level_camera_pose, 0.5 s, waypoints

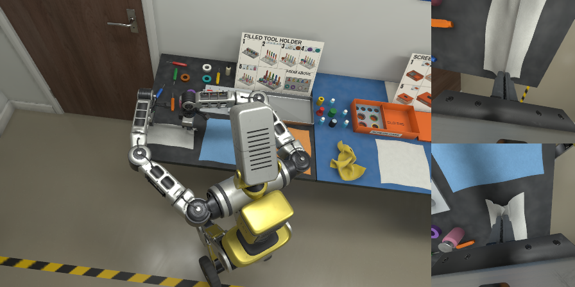R -49 1294 824, 0 100 0, -11 0 -99, 2. L -228 1293 840, 0 100 0, -11 0 -99, 2. Base. Camera 1387, 5 87 49, 100 -6 0
R488824456500600500489500401002 L443823460500600500489500401002 B500500500

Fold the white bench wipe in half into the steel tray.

R488808456500600500489500401000 L443808460500600499490499401000
